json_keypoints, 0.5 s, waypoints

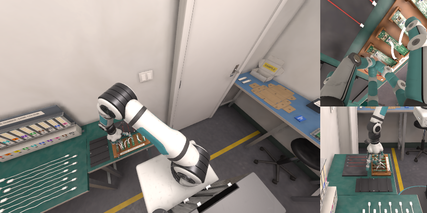R 469 313 863, -5 -4 -100, -95 30 4, 0, tips 0 -7 143, 90 -29 145, 6 5 144, -6 5 144, -91 -30 145. Base. Camera 12 159 1731, 58 -26 -77, -40 -92 0
{"arm": {"points": [474.8, 317.8, 982.3, 478.1, 310.2, 862.2, 459.1, 316.2, 862.9], "thumb": [0.0, -7.5, 142.5], "index": [89.7, -28.9, 144.9], "middle": [5.7, 5.1, 143.9], "ring": [-6.4, 5.0, 143.7], "little": [-91.0, -29.8, 144.7]}, "base": [0.0, 0.0, 0.000]}

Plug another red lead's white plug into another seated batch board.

{"arm": {"points": [470.4, 314.7, 978.3, 479.5, 303.4, 858.7, 460.2, 308.7, 858.4], "thumb": [0.0, -6.1, 141.7], "index": [89.4, -28.8, 145.1], "middle": [3.1, 3.7, 142.6], "ring": [-3.3, 3.9, 142.3], "little": [-90.9, -29.9, 144.7]}, "base": [0.0, 0.1, 0.000]}
